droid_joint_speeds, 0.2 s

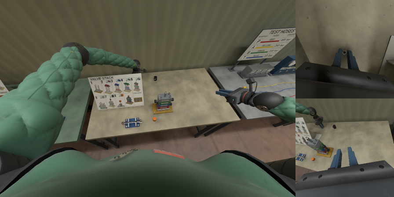R joints 84 105 -110 138 51 -18 -156, 527 -450 319, 72 39 -57, 48 -88 0, 20. L joints 83 18 -125 62 -78 53 -57, 921 124 18, 0 0 -100, -99 16 0, 18. Torso joints 861. Base. Head 1 55. Camera 134 -4 809, 57 1 -82, 2 -100 0

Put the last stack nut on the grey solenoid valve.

[0.00, 0.00, 0.00, 0.00, 0.00, 0.00, 0.00, 0.82, 0.00, 0.00, 0.00, 0.00, 0.00, 0.00, 0.00, 1.00, 0.000, 0.000, 0.000, 0.00, 0.00, 0.00]
